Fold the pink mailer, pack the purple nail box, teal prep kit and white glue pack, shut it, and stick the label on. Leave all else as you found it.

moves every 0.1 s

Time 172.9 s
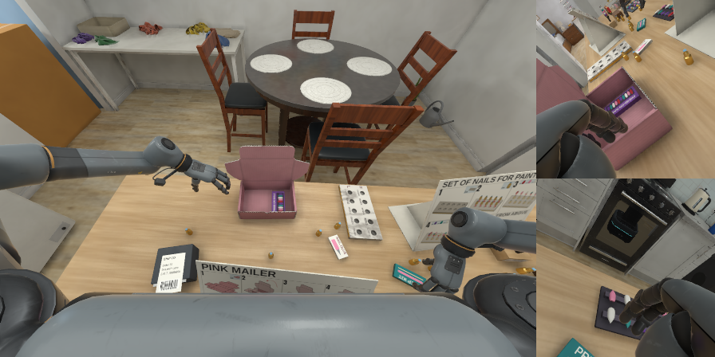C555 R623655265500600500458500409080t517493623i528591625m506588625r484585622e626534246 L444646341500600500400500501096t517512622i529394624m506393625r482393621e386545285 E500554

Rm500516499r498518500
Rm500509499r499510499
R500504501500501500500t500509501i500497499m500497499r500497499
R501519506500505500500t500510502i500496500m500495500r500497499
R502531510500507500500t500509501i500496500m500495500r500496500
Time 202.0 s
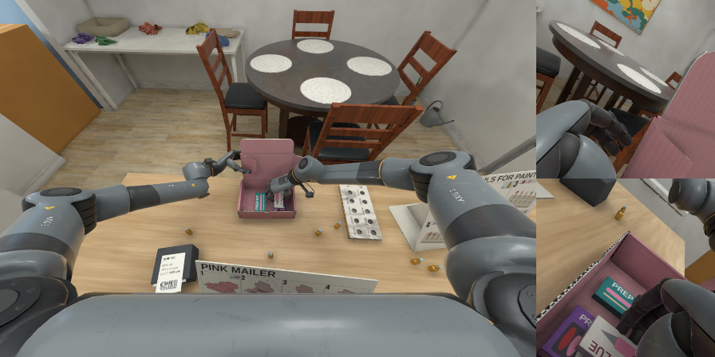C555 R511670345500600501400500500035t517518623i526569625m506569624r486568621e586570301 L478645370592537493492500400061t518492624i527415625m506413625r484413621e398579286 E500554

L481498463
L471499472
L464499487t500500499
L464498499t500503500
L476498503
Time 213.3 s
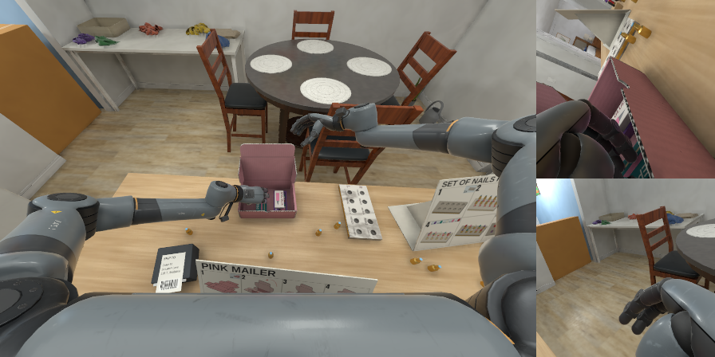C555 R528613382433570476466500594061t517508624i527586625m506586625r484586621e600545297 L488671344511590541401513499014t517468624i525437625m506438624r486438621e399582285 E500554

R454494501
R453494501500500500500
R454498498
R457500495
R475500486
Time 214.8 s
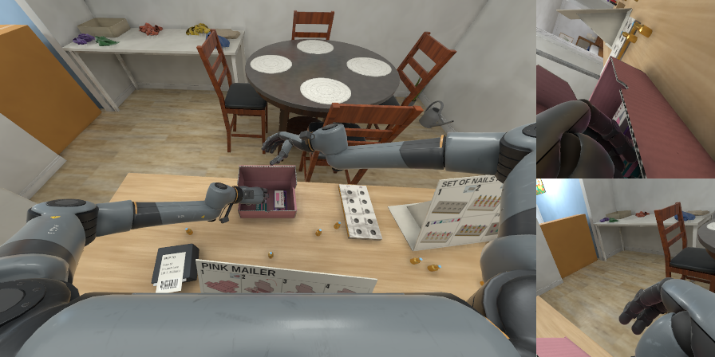C555 R502617358433570476466500594055t520514624i527586625m506586625r484586621e603548295 L488672344512589543401514498014t517468624i525437625m506438624r486438621e398584283 E500554

R499528497t495489500
R499526503t494490499
R500523506t493491499 Li500498500
R501515505t493493499
Rt493497499
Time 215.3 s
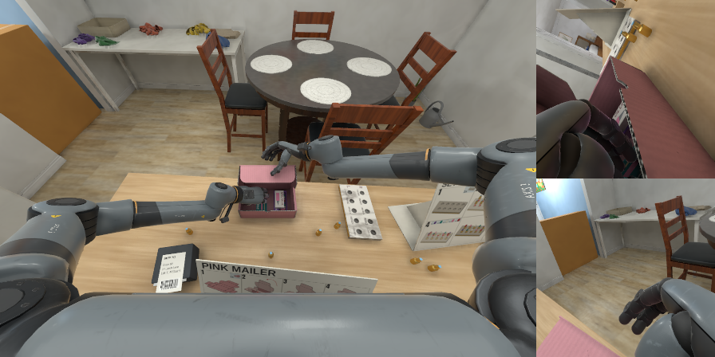C555 R502626358433570475466500594067t518502623i527586625m506586625r484586621e602556295 L488672344511590543401513498015t517468624i525437624m506438624r486438621e398583284 E500554

Rt493500500 Li500499501
Rt494502500
Rt494503500 Li500499501
Rt495504500 Li500499501
Rt496504500
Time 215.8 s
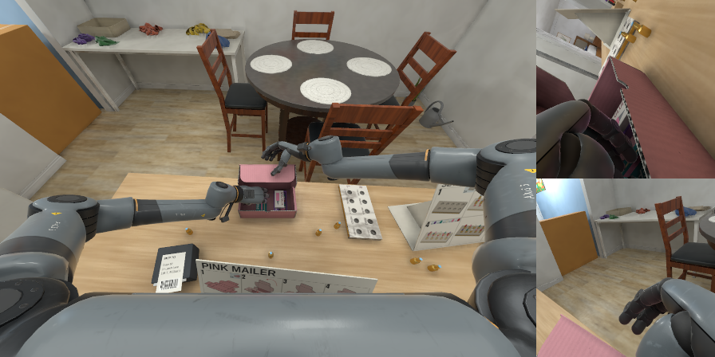C555 R501626358433570476466500594066t516504624i527586625m506586625r484586621e602556295 L489671344511590542401513499014t517468624i525437624m506438624r486438621e398582285 E500554

Rt496504500 Li500499501
R501504504
Rt497504499 L495501495t500503500i500496501m500497500r500497500
Rt497504499 L493483487i500495501
L495466482i500496500
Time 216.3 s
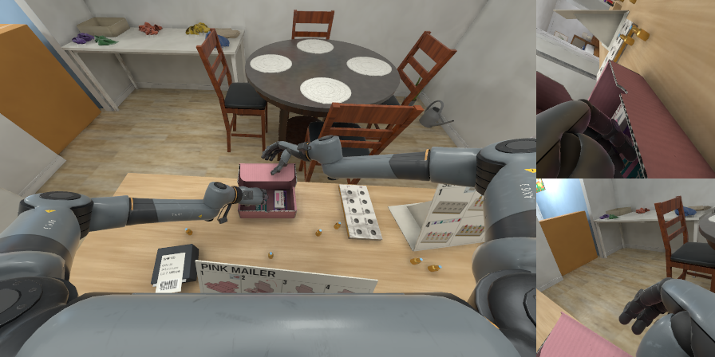C555 R502626358433570475466500594062t516507623i527586625m506586625r484586621e602556294 L487669341510591541401511499019t517470624i525434625m506436624r486436621e396578284 E500554

Rt497503500 L495458480i500500499
Rt498503500 L492460478
L485465477i500502500
L475476484498499496500i500501500
Rt498501500 L465488495495496490500
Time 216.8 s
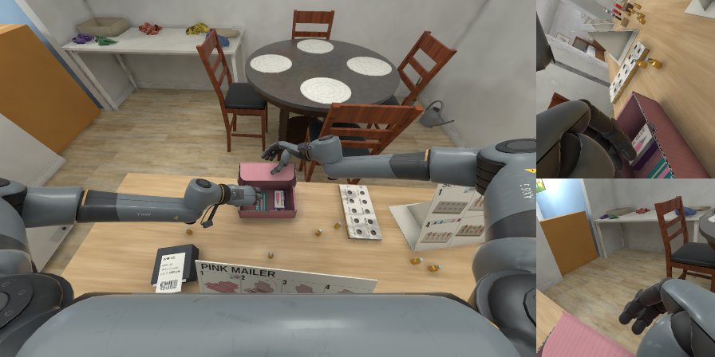C555 R501626358433570476466500594060t516509623i527586625m506586625r484586621e602556294 L480649330511591540401513497020t517471624i525435625m506435624r486435621e383561278 E500554

L458496501493494486500
Rt499500501 L455498503492493485500
L459498507492493485500
L466497515493494484500
Rt499501500 L473497525493493484500
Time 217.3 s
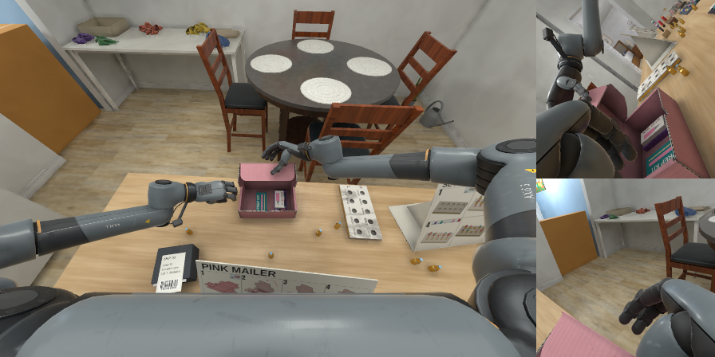C555 R502626358433570476466500594062t516508624i527586625m506586625r484586621e602556294 L460646333532590530409538483020t517471624i525435625m506435624r486435621e376566259 E500554

L480497535493493484500
L484496540493493485500
L486495541493493485500
L495497528495495489500
L508499510498497495500
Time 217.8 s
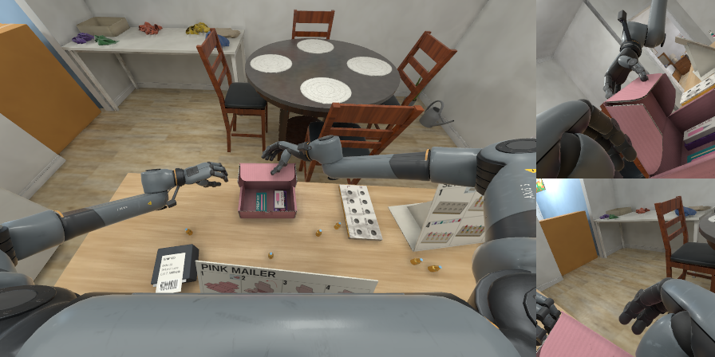C555 R502627358433570476466500594063t517507624i527586625m506586625r484586621e602556294 L453644350552582524425557467020t517471624i525435625m506435624r486435621e381573265 E500554

L517501498
L520501495
L520501495500500500500
Rt499502499 L519502496
R499506497 L514502497
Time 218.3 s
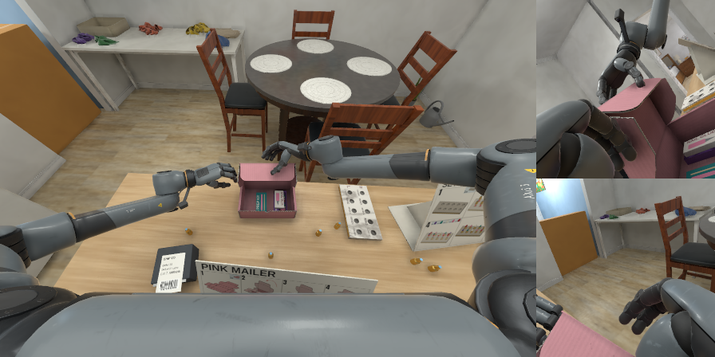C555 R502627358433570476466500594062t517507624i527586625m506586625r484586621e602556294 L463644349552582524426558466020t517471624i525435625m506435624r486435621e382576265 E500554

R498510491 L507501497
R498514485 L501505495
R499517480 L499511491
R500521477t498501501 L500515488
R500523478t497501501 L500517489
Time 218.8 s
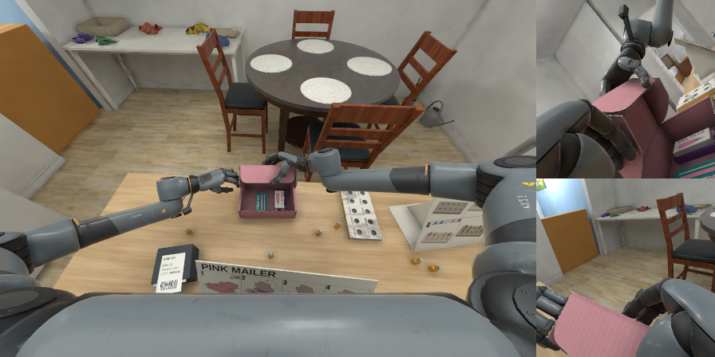C555 R501633349433570476466500594061t518509623i527586625m506586625r484586621e605563289 L465649344552582524426558466020t517471624i525435625m506435624r486435621e382579263 E500554

R500524480504500500500 L500514492
R500523481509500500500t498501500 L500510495
R500523483513500500500t498501500 L496506498
R500524484515500500500t500501500m500499500 L489503499
R501520489511501499500t501506500i500497500m500498500 L489501500e496493501
